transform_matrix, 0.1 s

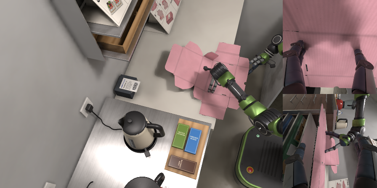R 375 -304 37, 51 86 1, -6 3 100, 126, tips 0 -75 145, 12 74 147, -12 74 147. L 548 -180 17, 9 1 -100, 0 -100 -1, 126, tips 0 75 146, 12 -74 147, -12 -73 147. Base. Camera 471 605 1386, 30 -36 -88, -91 -38 -16
right matrix: -0.860 -0.062 0.506 0.375 0.505 0.029 0.863 -0.304 -0.068 0.998 0.006 0.037; gripper: 0.126; thumb: 0.000 -0.075 0.145; index: 0.012 0.074 0.147; middle: -0.012 0.074 0.147
left matrix: 0.996 0.000 0.095 0.548 -0.001 -1.000 0.011 -0.180 0.095 -0.011 -0.995 0.017; gripper: 0.126; thumb: 0.000 0.075 0.146; index: 0.012 -0.074 0.147; middle: -0.012 -0.073 0.147
base: 0.000 0.000 0.000

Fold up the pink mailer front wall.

right matrix: -0.863 -0.060 0.502 0.388 0.501 0.032 0.865 -0.283 -0.068 0.998 0.003 0.047; thumb: 0.000 -0.075 0.146
left matrix: 0.996 -0.010 0.091 0.546 -0.011 -1.000 0.013 -0.176 0.091 -0.014 -0.996 0.003; gripper: 0.116; thumb: 0.000 0.070 0.148; middle: -0.012 -0.072 0.148
